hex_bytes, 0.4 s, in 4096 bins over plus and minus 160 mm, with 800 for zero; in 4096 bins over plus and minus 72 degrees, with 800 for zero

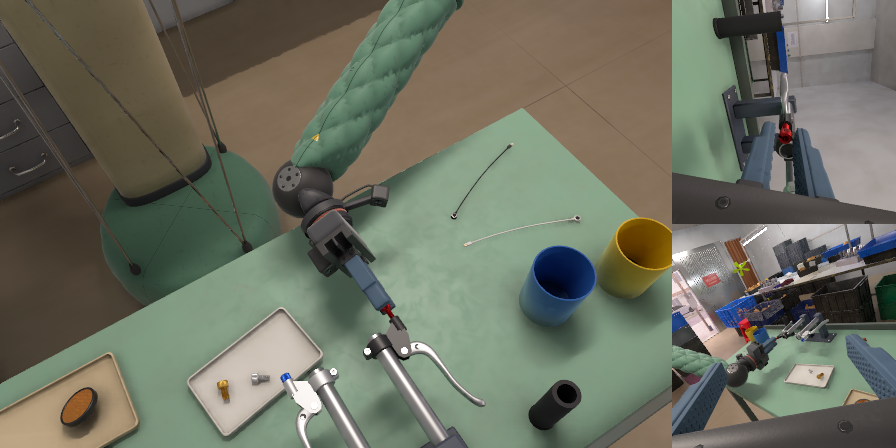R -528 452 309, 96 7 -26, -27 18 -95, 110. L 16 669 291, 51 1 -86, -28 -95 -17, 18. Camera 777, -5 85 52, 100 6 0

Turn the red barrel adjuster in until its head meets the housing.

8007FE8048008008000007F97FD8097F78077F6EDC
